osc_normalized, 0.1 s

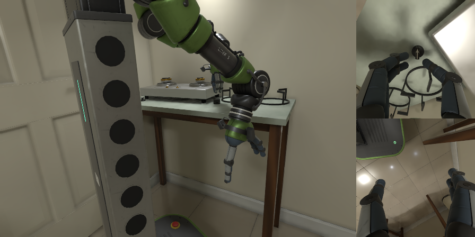R 193 -239 751, 25 0 -97, 97 0 25, 126, tips 0 -75 146, 12 74 147, -12 74 147. L 508 198 896, -5 -9 -99, 40 91 -10, 28, tips 0 23 145, 12 -22 147, -12 -22 146. Base. Camera -251 -578 1056, 52 81 -28, 83 -56 -6

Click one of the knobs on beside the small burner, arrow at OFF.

[0.000, 0.000, 0.000, 0.000, 0.000, 0.000, -1.00, 0.000, 0.000, 0.000, 0.000, 0.000, 0.000, 0.000, 0.000, 0.000, 0.000, 0.002, -0.002, 0.000, 0.000, 0.000, 0.56, 0.000, 0.000, 0.000, 0.000, 0.000, 0.000, 0.000, 0.000, 0.000, 0.000, 0.000, 0.000]
